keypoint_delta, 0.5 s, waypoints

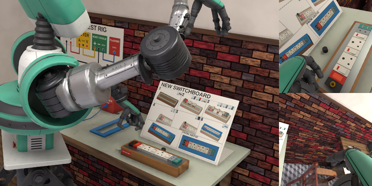R 209 137 1080, 0 100 0, 93 0 38, 96, tips 15 -12 123, 21 106 124, 4 106 125, -13 107 122, -28 104 102. L -3 636 1420, -9 92 -37, -93 -22 -30, 33, tips 16 -13 112, 16 -77 109, 7 -44 74, -10 -40 66, -21 -39 60. Base. Camera 744, 2 31 95, 100 -6 0

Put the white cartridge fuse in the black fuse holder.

R501500500 L446497491584515516530500536t501489494i502511498m500500500r500500499l500500500 B500500500
